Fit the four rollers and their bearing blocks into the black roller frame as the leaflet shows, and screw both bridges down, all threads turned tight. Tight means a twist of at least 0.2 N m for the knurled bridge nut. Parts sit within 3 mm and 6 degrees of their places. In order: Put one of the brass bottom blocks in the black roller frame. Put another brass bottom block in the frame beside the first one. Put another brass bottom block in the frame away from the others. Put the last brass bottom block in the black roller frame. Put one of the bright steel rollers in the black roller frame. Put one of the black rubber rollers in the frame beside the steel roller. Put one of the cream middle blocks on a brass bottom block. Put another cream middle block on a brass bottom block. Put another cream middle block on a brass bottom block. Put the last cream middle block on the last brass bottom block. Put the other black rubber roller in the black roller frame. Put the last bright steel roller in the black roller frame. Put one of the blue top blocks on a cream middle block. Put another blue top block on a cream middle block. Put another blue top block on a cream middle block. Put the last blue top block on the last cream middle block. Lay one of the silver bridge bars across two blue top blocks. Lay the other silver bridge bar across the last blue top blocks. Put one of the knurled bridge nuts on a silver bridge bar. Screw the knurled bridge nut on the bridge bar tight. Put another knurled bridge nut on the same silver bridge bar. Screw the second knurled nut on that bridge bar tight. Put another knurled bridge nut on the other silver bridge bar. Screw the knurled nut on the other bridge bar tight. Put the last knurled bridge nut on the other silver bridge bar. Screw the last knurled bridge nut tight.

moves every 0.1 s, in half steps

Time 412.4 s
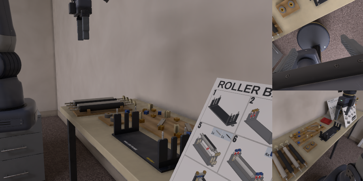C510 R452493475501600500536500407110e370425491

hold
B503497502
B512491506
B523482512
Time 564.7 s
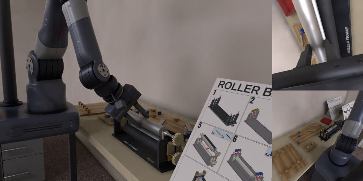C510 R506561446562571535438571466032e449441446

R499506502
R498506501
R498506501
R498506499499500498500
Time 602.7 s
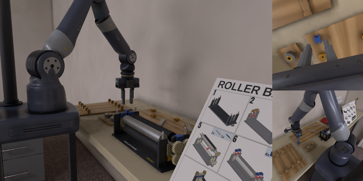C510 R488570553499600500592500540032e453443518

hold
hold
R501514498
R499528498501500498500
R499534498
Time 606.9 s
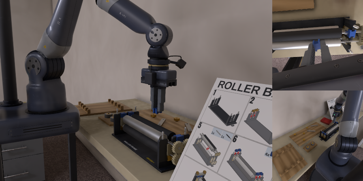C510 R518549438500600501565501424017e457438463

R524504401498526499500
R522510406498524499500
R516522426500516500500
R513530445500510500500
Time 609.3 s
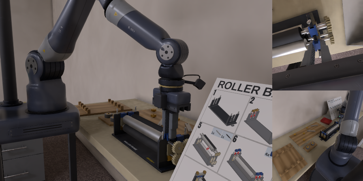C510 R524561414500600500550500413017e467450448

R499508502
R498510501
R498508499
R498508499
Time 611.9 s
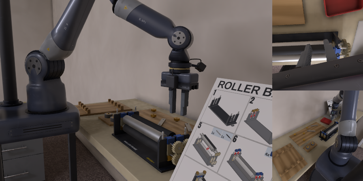C510 R534551441500600499571499430032e468445463

R537500593502466501500
R537500591500464500500
R535500592500464500500
R533502590502466499500
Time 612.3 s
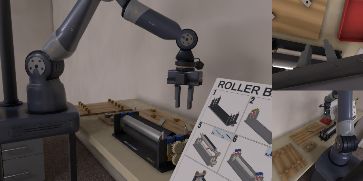C510 R541552459500600499586500448032e473447472

R534506588502466499500
R535514590500466500500
R537524591500466500500
R532538581501468498500
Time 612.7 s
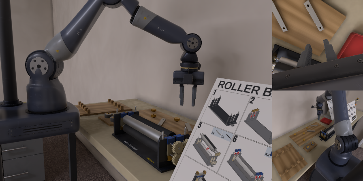C510 R550555482500600499597500475032e479452481

R524550564501472498500
R516558543502476501500
R507558519502482501500
R501546504501490498500
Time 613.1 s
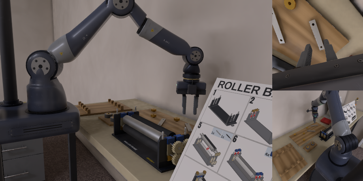C510 R554567492499600500600501494032e486460486

R498530501
R498514499
hold
hold
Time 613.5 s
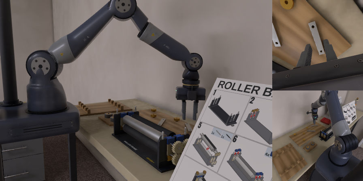C510 R554571492500600500600500495032e487462486

hold
R498500499
R498502499
R496520499
R497540497
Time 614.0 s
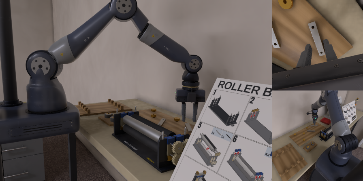C510 R554575492500600500600500495032e488463486

R499544498
R500532500
R498516499
R498504499
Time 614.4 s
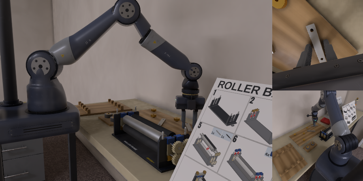C510 R554581492500600500600500495032e490467486

hold
R498498499500500500477
hold
hold
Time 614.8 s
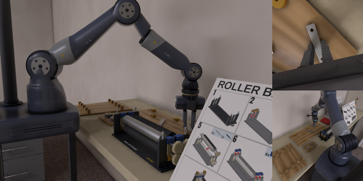C510 R554581492500600500600500495018e490467486

hold
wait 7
R499498498
hold
hold
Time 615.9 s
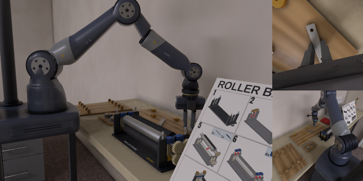C510 R554581491500600500600500495017e490467486

hold
R498474499
R496446499500502500500
R490418499500512500500
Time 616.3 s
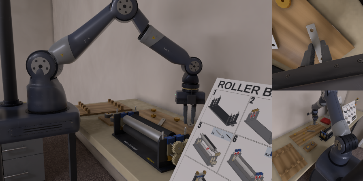C510 R553573491500600500600500493017e488464486

R482408499500522500500
R464410495500530500500
R448428492500534500500
R436444489500536500500
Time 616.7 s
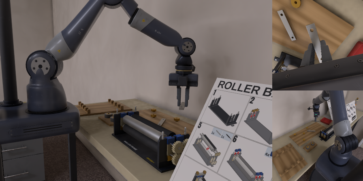C510 R545556490501600500595499470017e477451485

R426460488500538500500
R424476489502536501500
R420484488501536502500
R420490488499538502500
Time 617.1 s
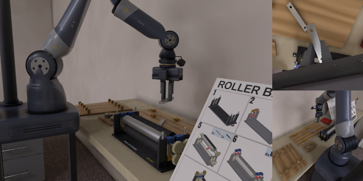C510 R528551487500600500583500444017e464440484

R420496488500538500500
R418498488500536500500
R416498487499536502500
R412498488499536502500
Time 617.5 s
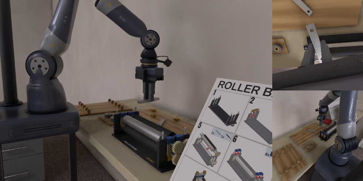C510 R512551485500600500566500425017e452434482

R410500487500534500500
R416504487500526500500
R430508489499516502500
R450512491499508502500
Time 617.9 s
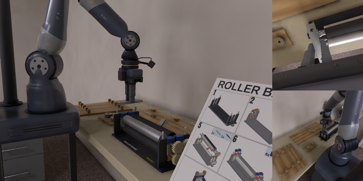C510 R493553482500600500549500413017e440429482

R472514496
R488510498
hold
hold
hold
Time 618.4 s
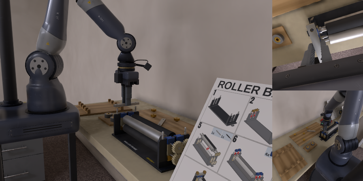C510 R490554481500600500549500413017e439429481

hold
hold
R500500500
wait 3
R501502498
R502506499
R502508501
